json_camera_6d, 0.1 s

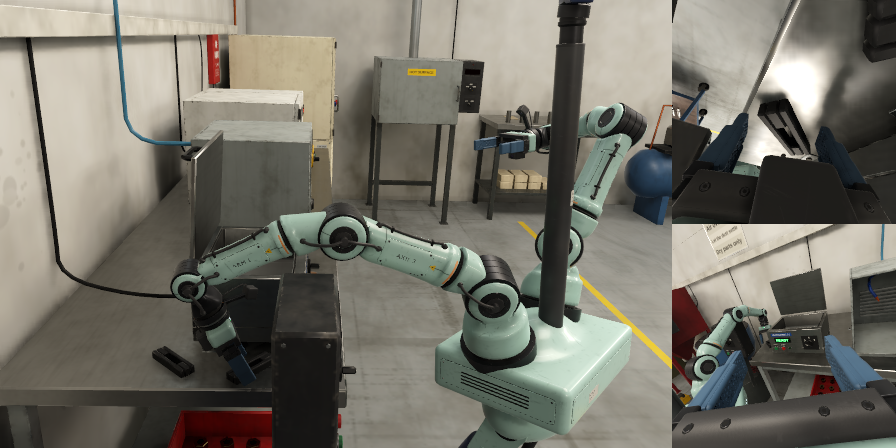R 429 -215 1558, -90 19 -40, -44 -22 87, 94. L -192 290 1154, 37 82 43, -33 -31 89, 84. Camera 676, 3 -95 -32
{"right": {"position": [0.429, -0.215, 1.558], "rotation": [-0.074, -0.958, -0.278, -0.440, -0.218, 0.871], "gripper": 0.094}, "left": {"position": [-0.192, 0.290, 1.154], "rotation": [-0.866, 0.475, -0.158, -0.334, -0.313, 0.889], "gripper": 0.084}}

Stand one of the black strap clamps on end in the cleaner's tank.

{"right": {"position": [0.429, -0.215, 1.558], "rotation": [-0.074, -0.958, -0.278, -0.440, -0.218, 0.871], "gripper": 0.094}, "left": {"position": [-0.192, 0.295, 1.156], "rotation": [-0.866, 0.475, -0.158, -0.334, -0.313, 0.889], "gripper": 0.044}}
